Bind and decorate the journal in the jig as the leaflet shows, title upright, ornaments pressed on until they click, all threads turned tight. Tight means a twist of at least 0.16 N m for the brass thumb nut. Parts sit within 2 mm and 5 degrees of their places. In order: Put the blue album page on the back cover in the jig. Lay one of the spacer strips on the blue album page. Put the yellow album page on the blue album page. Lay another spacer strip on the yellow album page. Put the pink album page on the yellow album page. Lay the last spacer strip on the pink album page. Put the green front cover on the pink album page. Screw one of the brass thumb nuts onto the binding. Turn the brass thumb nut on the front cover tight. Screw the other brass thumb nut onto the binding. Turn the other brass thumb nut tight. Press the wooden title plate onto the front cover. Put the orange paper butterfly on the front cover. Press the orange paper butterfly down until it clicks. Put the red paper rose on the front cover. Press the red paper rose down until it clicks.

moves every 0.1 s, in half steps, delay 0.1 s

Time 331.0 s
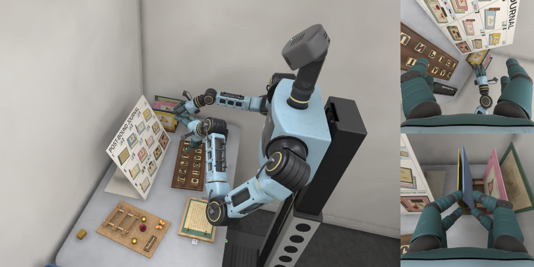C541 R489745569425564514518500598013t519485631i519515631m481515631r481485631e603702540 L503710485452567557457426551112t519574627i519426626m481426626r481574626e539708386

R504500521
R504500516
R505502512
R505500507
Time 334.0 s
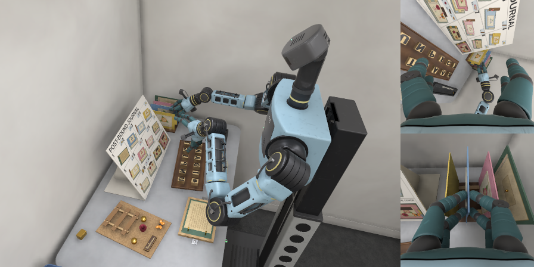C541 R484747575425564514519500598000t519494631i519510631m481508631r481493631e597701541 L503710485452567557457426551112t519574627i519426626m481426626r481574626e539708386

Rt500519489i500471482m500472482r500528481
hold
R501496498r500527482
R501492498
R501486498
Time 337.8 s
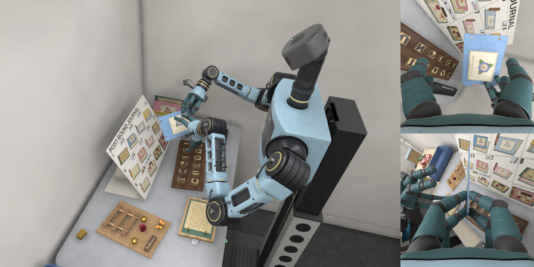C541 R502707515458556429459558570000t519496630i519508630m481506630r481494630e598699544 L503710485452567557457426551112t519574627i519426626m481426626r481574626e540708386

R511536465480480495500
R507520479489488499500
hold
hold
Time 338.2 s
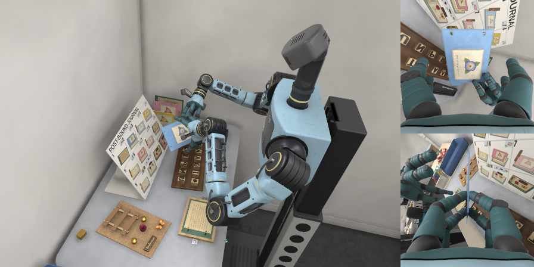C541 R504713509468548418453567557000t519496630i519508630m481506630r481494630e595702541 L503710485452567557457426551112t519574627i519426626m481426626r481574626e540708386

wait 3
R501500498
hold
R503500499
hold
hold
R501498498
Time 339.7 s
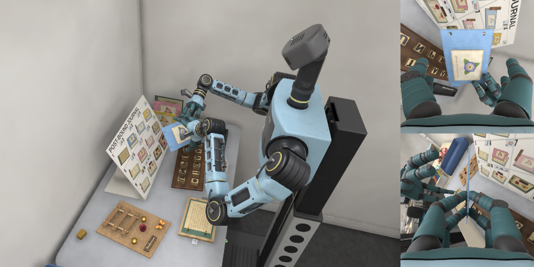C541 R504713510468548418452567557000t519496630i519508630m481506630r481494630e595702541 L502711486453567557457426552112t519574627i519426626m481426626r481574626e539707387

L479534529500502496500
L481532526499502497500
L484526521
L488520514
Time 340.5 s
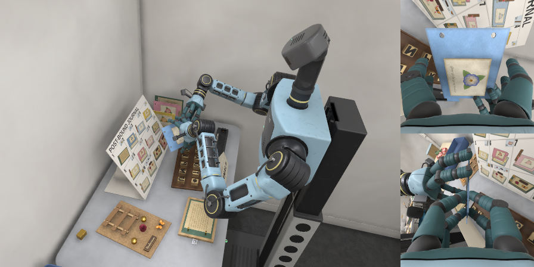C541 R504713510468548418452567557000t519496630i519508630m481506630r481494630e595702541 L496720494456569557456428554112t519574627i519426626m481426626r481574626e538706392

hold
Lt500493504i500506504m500506504r500494504
Lt500497501i500502501m500502501r500498501
Lt500494502i500508503m500508503r500492503
Lt500495502i500506503m500506503r500494503
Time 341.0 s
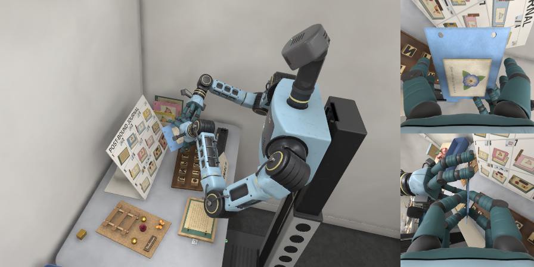C541 R504713510468548418452567557000t519496630i519508630m481506630r481494630e595702541 L496721494456569557456428553112t519570629i519429628m481429628r481571628e538706392

Lt500497502i500504503m500504503r500496503
Lt500494502i500504502m500504502r500496502
Lt500495502i500506502m500506502r500494502
Lt500493502i500510503m500510503r500490503
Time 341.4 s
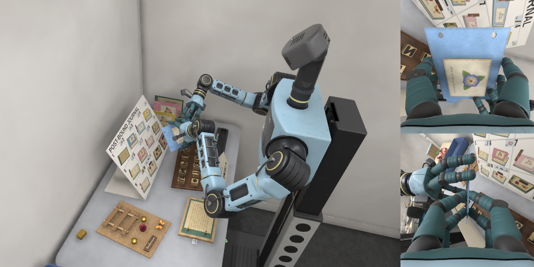C541 R504713510468548418452567557000t519496630i519508630m481506630r481494630e595702541 L496721494456569557456428553112t519566631i519434631m481434631r481566631e538706392

Lm500509502
Lr500492502
Li500508502
Lm500507502
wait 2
Rt500509495i500485492m500485492r500514492
Rt500499500i500500501m500499500r500499500
Rt500498500i500502500m500502500r500498500
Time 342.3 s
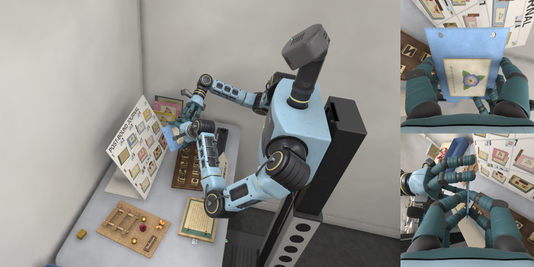C541 R504713510468548418452567557000t519495630i519508630m481507630r481493630e595702541 L496721494456569557456428553112t519564631i519436631m481436631r481564631e538706392

Rt500496500i500504500m500504500r500496500
Rt500492500i500508500m500508500r500493500
Rt500491500i500509500m500509500r500492500
Ri500504500m500506500r500495500
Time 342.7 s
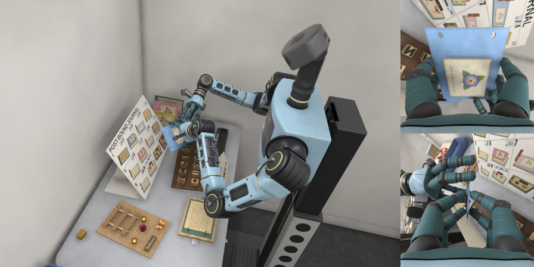C541 R504713510468548418452567557009t519489630i519514631m481512631r481488630e595702541 L496721494456569557456428553112t519564631i519436631m481436631r481564631e538706392

Rt500497500
Ri500499500
R504498500t500500501r500500501
R507492508m500500501
R510486519
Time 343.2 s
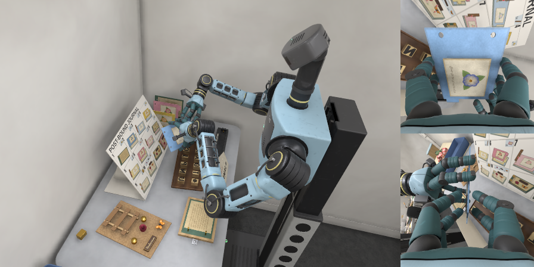C541 R504713510468548418452567557016t519484631i519516631m481516631r481484631e595702541 L496721494456569557456428553112t519564631i519436631m481436631r481564631e538706392

R513478533503502499500
R518474545 L502500497
R517476551509508500500 L504502489503498499500
R514484552517516503500 L508508477505496499500
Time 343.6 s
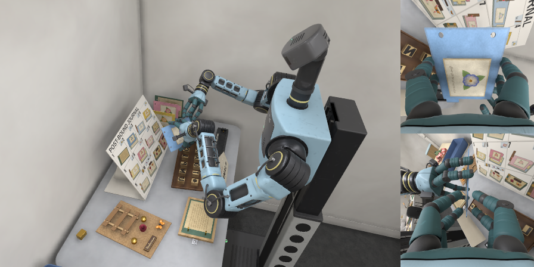C541 R506710516468549419453566558016t519484631i519516631m481516631r481484631e596700543 L496721494456569557456428553112t519564631i519436631m481436631r481564631e538706392

R506496547529528505500 L517516459510492499500e530524460
R499510543540538507500 L525526436513488498500e546532436
R492520539546544508500 L533536418516484496500
R490526538550548510500 L538544404516480493500
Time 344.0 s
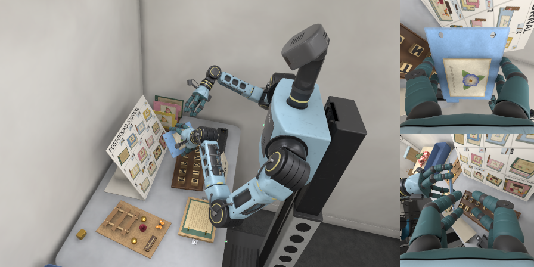C541 R506710525453561436463553576016t519484631i519516631m481516631r481484631e603698545 L498724487454566559452426547112t519564631i519436631m481436631r481564631e542709385

R487530539551550511500 L541548399513480489500
R485534542551550511500 L541548396509480484500
R480538551550550513500 L541548396505480480500e563502414
R475544560549550514500 L541548396499478474500
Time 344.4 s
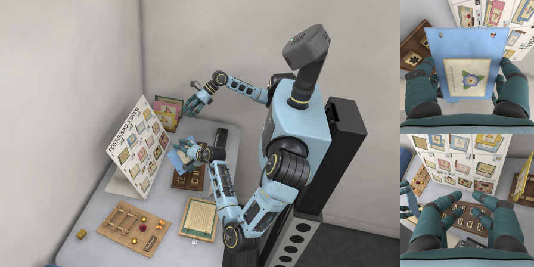C541 R503716534436572472487525596016t519484631i519516631m481516631r481484631e611697543 L505732470452565559442426535112t519564631i519436631m481436631r481564631e553713368

R472554569545546514500 L541548396492478470500
R469564579538540515500 L540546398487478467500
R471570580530530512500 L538544402480478463500
R474572570521520512500 L535542407474478460500e515488469
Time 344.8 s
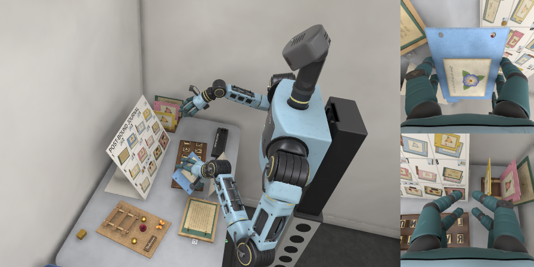C541 R498726547427568508511501599016t519484631i519516631m481516631r481484631e613701538 L512740452457575550426439529112t519564631i519436631m481436631r481564631e562711355

R483562550 L533540413471480458500e509494484
R490548529 L530538418468480459500
R498530512503502502500 L530534423465480460500
R501514503502502501500 L527532428463480460500
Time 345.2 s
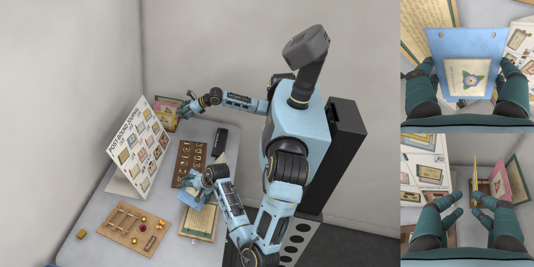C541 R494736556425565517518495598016t519484631i519516631m481516631r481484631e611704535 L518748436472591531411463527112t519564631i519436631m481436631r481564631e564710350

L524532433463482460500
L523532439465484464500
R501500498 L518532448468486471500
L515536462476490477500
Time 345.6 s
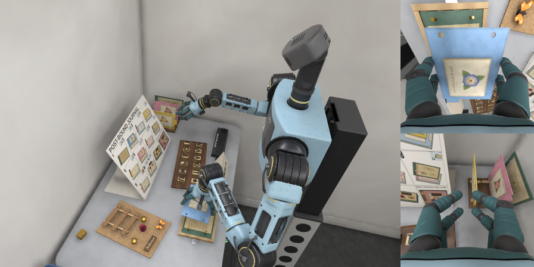C541 R494737556425564518518494598016t519484631i519516631m481516631r481484631e611705534 L522754425491599510403489522112t519564631i519436631m481436631r481564631e562710352

L509536475484494484500
L505536487
L504530493
L502524497
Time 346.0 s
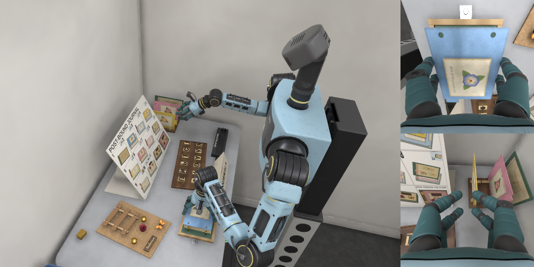C541 R494737556425564518518494598016t519484631i519516631m481516631r481484631e611705534 L524760420500600500402500519112t519564631i519436631m481436631r481564631e561711353

L501514498t500496501m500508502
hold
hold
hold
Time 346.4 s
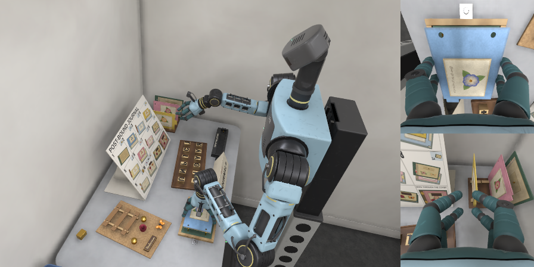C541 R494737556425564518518494598016t519484631i519516631m481516631r481484631e611705534 L524763420500600500402500519112t519564631i519436631m481436631r481564631e561711353

L503502499
L503504499
L503508499498500499500
L504510500e506504510
L504508500
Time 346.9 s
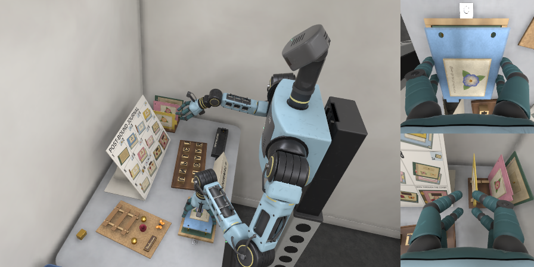C541 R494737556425564518518494598016t519484631i519516631m481516631r481484631e611705534 L524764420500600500402500519112t519564631i519436631m481436631r481564631e562711354

L504506500
hold
hold
hold
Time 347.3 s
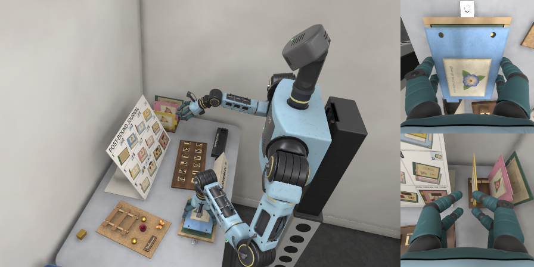C541 R494737556425564518518494598016t519484631i519516631m481516631r481484631e611705534 L525765421500600499402500519112t519564631i519436631m481436631r481564631e562711355

L501500498498498499500
L500502500
L500504500
L501506498
L501510498
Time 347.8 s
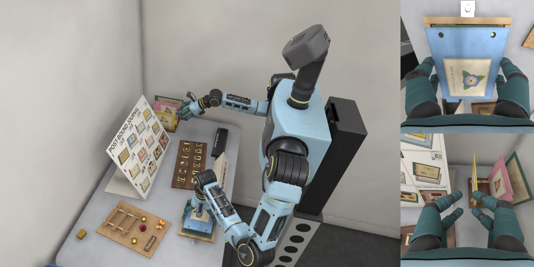C541 R494737556425564518518494598016t519484631i519516631m481516631r481484631e611705534 L524765421501600498402501518112t519564631i519436631m481436631r481564631e562711355

L501512498
L502512501
L502510501
L500506500
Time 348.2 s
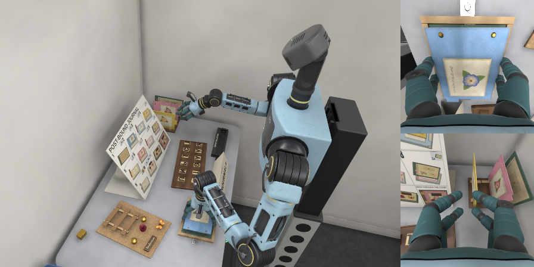C541 R494737556425564518518494598016t519484631i519516631m481516631r481484631e611705534 L524767421501600498402501518112t519564631i519436631m481436631r481564631e562711355

L499502497
L500500496
L503500495
L505500496
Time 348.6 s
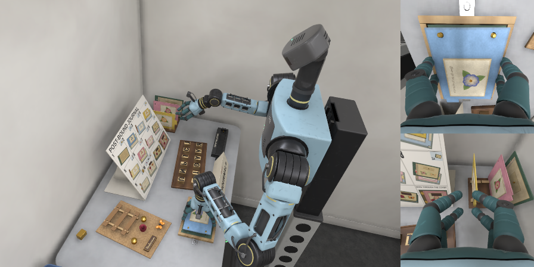C541 R494737556425564518518494598016t519484631i519516631m481516631r481484631e611705534 L524768421501600499402501518112t519564631i519436631m481436631r481564631e562711355

L505500499
L503500502
L501500505
L499500502
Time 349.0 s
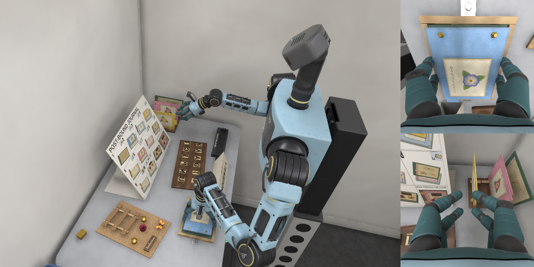C541 R494737556425564518518494598016t519484631i519516631m481516631r481484631e611705534 L525768421501600499402501518112t519564631i519436631m481436631r481564631e563711355

L497500498
L499500495
L501502494
L504504498
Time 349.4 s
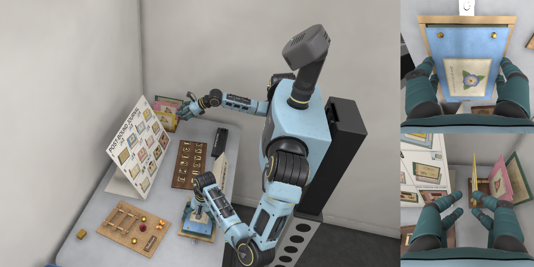C541 R494737556425564518518494598016t519484631i519516631m481516631r481484631e611705534 L524768421501600499402501518112t519564631i519436631m481436631r481564631e562711355

L503508499
hold
hold
hold
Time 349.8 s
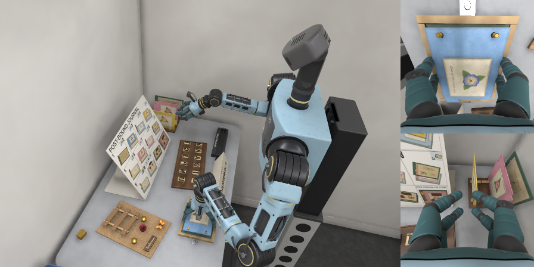C541 R494737556425564518518494598016t519484631i519516631m481516631r481484631e611705534 L524769421501600499402501518112t519564631i519436631m481436631r481564631e562711355

L503500499t500497501i500506502m500506502r500494502
Lt500499501i500502501m500502501r500498501
Lt500501500i500499500m500499500r500501500
Lt500503499i500497499m500497499r500503499
Lt500505498i500495498m500495498r500505498
Lt500508496i500493496m500492496r500508496
Lt500506497i500494497r500506497
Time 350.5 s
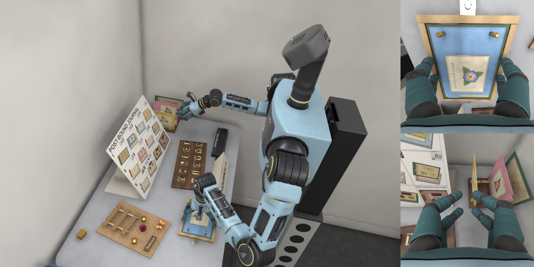C541 R494737556425564518518494598016t519484631i519516631m481516631r481484631e611705534 L525770421501600499402501518112t519567630i519433630m481434630r481567630e563711355

Lm500496498
hold
hold
L501490498t500498501i500504502m500503501r500496502
L501478498t500496502i500508503m500506503r500492503
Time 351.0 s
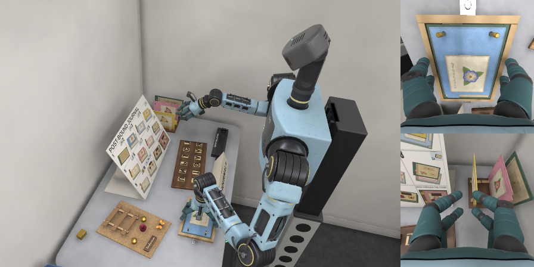C541 R494737556425564518518494598016t519484631i519516631m481516631r481484631e611705534 L524770421501600499402501518112t519573627i519428628m481428627r481573627e563712355

L501458498t500499501i500503502m500502501r500496502
L501440498i500498499m500499500r500502499
L497420498502492501500e492500502
L492404498503482502500e493502508
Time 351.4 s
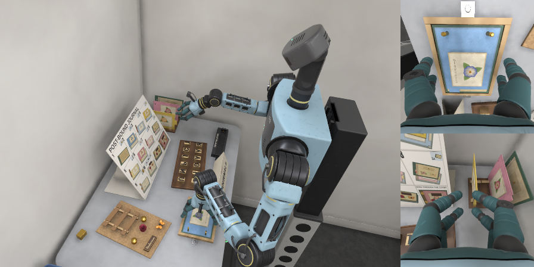C541 R494737556425564518518494598016t519484631i519516631m481516631r481484631e611705534 L524763421501600499402501518112t519571628i519431630m481431629r481568629e562711355

L481388496504464505500e493506517
L471376495507448508500e478502518
L463366493508430509500e439482502
L458362492512420511500e393450474
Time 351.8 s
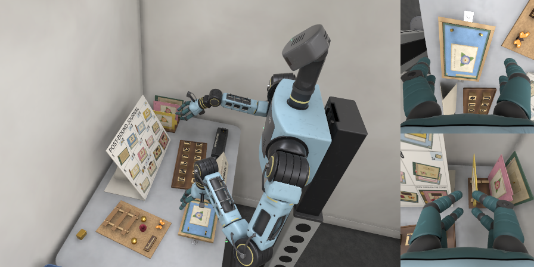C541 R494737556425564518518494598016t519484631i519516631m481516631r481484631e611705534 L522745420498600501400498500112t519572628i519429628m481429628r481571628e560711356

L453366489515412511500e377426458
L451374488516406509500e384416461
L448386486520400509500e412426473
L446398490525396509500e435438481
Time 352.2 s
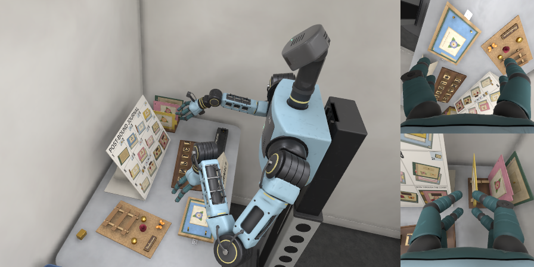C541 R494737556425564518518494598016t519484631i519516631m481516631r481484631e611705534 L513722419489599506413493452112t519572628i519428628m481429628r481572628e542702351

L443414491530394508500e451442477
L441426490533392507500e459436467
L441442487536392505500e469430457
L441452487541392505500e479428451
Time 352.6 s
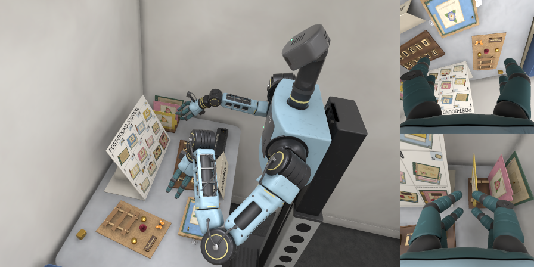C541 R494737556425564518518494598016t519484631i519516631m481516631r481484631e611705534 L503706418478597511459502409112t519572628i519428628m481429628r481572628e532691347

L442466488545392502500e493438452
L442476488547394502500e505464466
L442490488551396499500
L441502490552398497500
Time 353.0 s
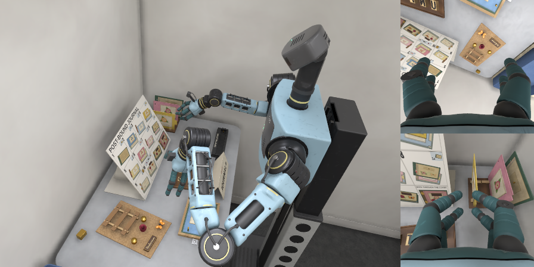C541 R494737556425564518518494598016t519484631i519516631m481516631r481484631e611705534 L492699416467593517522526406112t519572628i519428628m481429628r481572628e530680339

L440514489555400497500
L441524490558402496500
L442538488561404493500e547552502
L442550488564404493500e553560507
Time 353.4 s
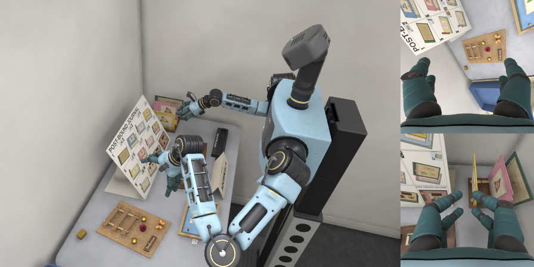C541 R494737556425564518518494598016t519484631i519516631m481516631r481484631e611705534 L481701414457587523569549447112t519571628i519428628m481429628r481572628e534684338

L442566488567406492500e561566514
L444578489568410490500
L447594488568416490500
L449608489569420488500
